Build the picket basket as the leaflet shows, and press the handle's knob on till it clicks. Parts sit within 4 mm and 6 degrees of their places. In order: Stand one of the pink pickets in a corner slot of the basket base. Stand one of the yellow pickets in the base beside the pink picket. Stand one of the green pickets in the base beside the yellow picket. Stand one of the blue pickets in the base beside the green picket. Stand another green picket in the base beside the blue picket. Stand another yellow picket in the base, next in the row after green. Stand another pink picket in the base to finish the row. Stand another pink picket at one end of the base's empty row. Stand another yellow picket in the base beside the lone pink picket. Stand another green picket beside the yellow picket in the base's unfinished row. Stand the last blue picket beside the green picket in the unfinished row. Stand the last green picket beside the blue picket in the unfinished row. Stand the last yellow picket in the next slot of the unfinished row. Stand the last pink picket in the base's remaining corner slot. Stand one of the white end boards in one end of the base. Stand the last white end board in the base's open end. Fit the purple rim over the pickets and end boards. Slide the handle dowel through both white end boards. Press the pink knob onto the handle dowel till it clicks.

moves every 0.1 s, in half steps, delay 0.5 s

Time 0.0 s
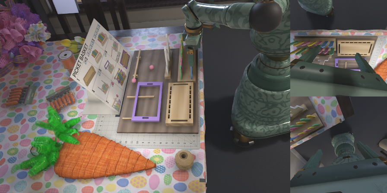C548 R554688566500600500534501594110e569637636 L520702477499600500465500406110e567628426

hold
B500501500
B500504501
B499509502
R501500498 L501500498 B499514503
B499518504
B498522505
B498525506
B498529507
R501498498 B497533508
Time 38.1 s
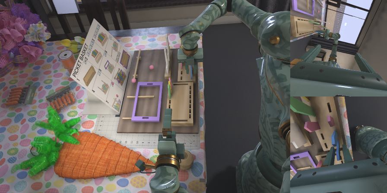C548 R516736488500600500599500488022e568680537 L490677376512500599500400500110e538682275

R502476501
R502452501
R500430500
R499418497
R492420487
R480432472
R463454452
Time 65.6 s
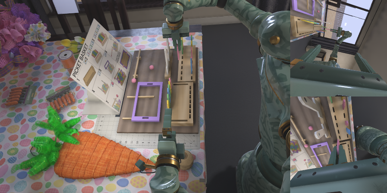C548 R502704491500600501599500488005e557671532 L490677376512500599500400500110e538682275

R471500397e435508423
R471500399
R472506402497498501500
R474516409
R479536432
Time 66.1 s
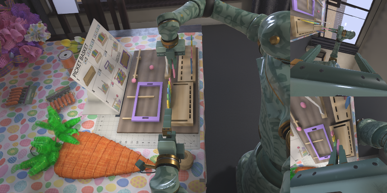C548 R494704463500600501599500488005e537670517 L490677376512500599500400500110e538682275

R485558457
R492578485e495560490
R498588506e504568508
R502574513
R502552511
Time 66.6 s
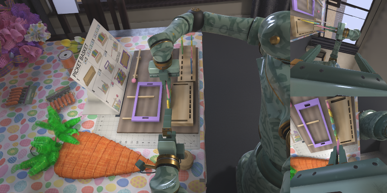C548 R486706436500600500599500489005e522671495 L490677376512500599500400500110e538682275

R503526505
hold
hold
R502498501
R502500501500500500506
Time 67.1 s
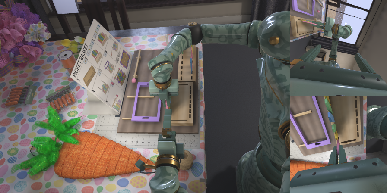C548 R484726432500600500599500489005e521685492 L490677377512500599499400500110e538682275

R500506500
R498512499
R498514499
R500516500
R500520500
R500522500
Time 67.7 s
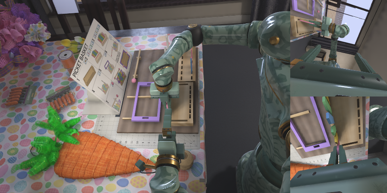C548 R484729433500600500599500489005e521687493 L490677376512500599500400500110e538682275

R502516501
hold
hold
R500500500500500500519
hold
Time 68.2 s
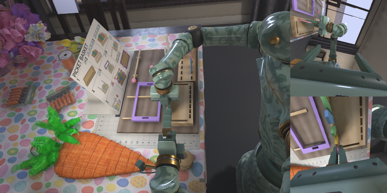C548 R484734433500600500599500489005e522690493 L490677376512500599500400500110e538682275

hold
hold
R502492501
R502470501
R502444501
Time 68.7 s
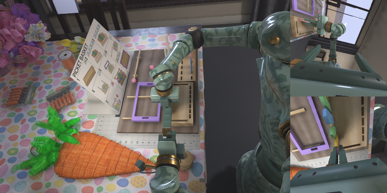C548 R484736433500600500599500489007e522691493 L490677376512500599500400500110e538682275

R505426504
R507424511e500456506
R518444529e509470524
R530466550e521484545
R540484570
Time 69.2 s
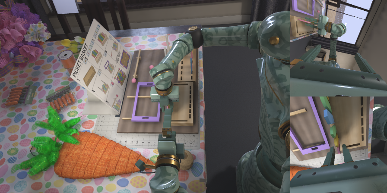C548 R484733433500600500599500489024e522689493 L490677376512500599500400500110e538682275

R548494584
R552500589
R552502591
R552502589
R552500589
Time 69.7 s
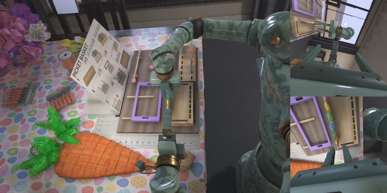C548 R488717439499600500599501489024e524680499 L490677376512500599499400500110e538682275

R552500589e583500562
R552500591e587500555
R547500594
R540500596
R533500597
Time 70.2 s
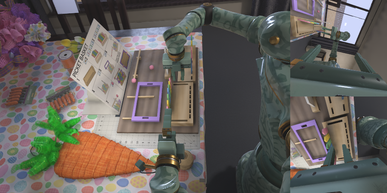C548 R501717462499600499599501489024e540680520 L490677376512500599500400500110e538682275

R527502596
R519512582
R513524561
R509536537
R505540516
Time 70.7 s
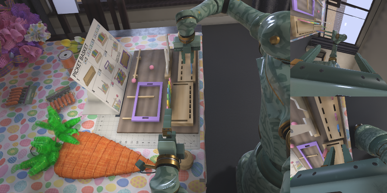C548 R514717488499600499599501489024e565679535 L490677376512500599500400500110e538682275

R503526505
R502508501
hold
hold
R501524498
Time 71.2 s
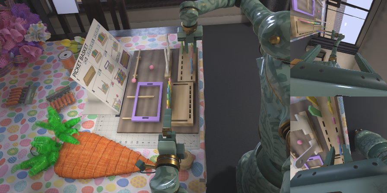C548 R518722507500600499599500489024e582678540 L490677376512500599500400500110e538682275

R499546497
R499552497
R499544497500502500500
R501524498
R502506501500500500500
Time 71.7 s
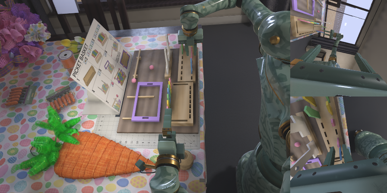C548 R518726507499600500599501489024e582679540 L490677376512500599500400500110e538682275

hold
R502498501500500500476
hold
hold
hold
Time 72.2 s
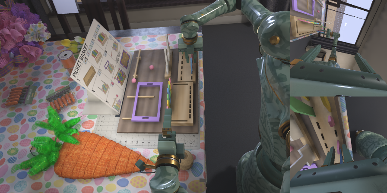C548 R518737507500600500599500488024e582681540 L490677376512500599500400500110e538682275

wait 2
R500478500
R500454500
R501434498
R500422500
R500410500
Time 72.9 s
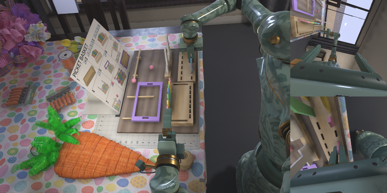C548 R518736507500600500599500488005e582681540 L490677376512500599500400500110e538682275

R499404496
R498412480
R494428460
R489454437
R486476417
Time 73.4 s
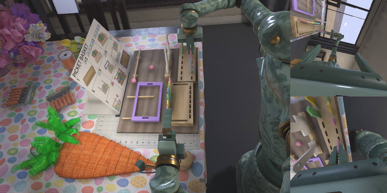C548 R518721507500600500599500488005e581679540 L490677376512500599500400500110e538682275

R483490406
R484500402
R486514409
R488528422e441512468
R492550449e468520481
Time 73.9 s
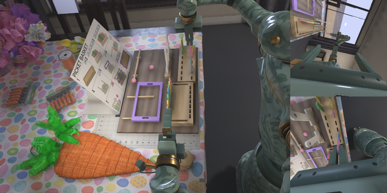C548 R516702496500600500599500488005e571674537 L490677376512500599500400500110e538682275

R496570473
R501586492
R501588503
R502572507
R503548505
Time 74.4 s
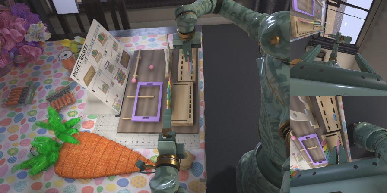C548 R512706473500600501599500488005e552675529 L490677376512500599500400500110e538682275

R501524503
hold
R502500501
hold
R502500501500500500506
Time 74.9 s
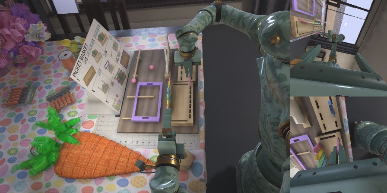C548 R512727472501600500599499488005e553686529 L490677376512500599500400500110e538682275

R501504498
R502510494
R503514497
R503518499
R502522501
R500524500
